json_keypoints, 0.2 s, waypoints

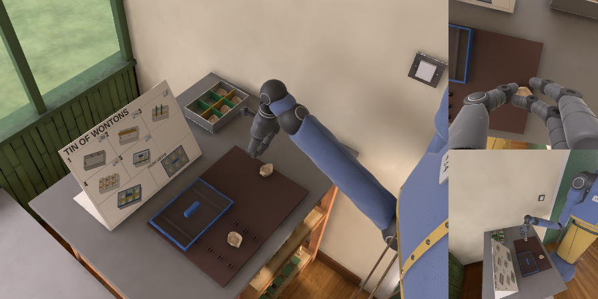R 507 -489 114, 12 -6 -99, -35 -94 2, 4, tips 0 -21 177, 15 21 178, -15 -10 161. Base. Camera 417 464 1171, 14 -65 -74, -98 -21 0
{"arm": {"points": [493.2, -481.8, 232.5, 511.7, -478.0, 113.4, 503.3, -500.4, 113.8], "thumb": [0.0, -20.8, 177.2], "index": [15.2, 20.9, 178.1], "middle": [-15.2, -9.6, 160.5]}, "base": [0.0, 0.0, 0.000]}

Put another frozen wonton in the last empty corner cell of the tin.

{"arm": {"points": [486.5, -480.2, 231.1, 507.5, -477.8, 112.5, 494.3, -495.7, 111.8], "thumb": [0.0, -20.0, 176.8], "index": [15.2, 21.5, 178.3], "middle": [-15.2, -10.6, 160.2]}}
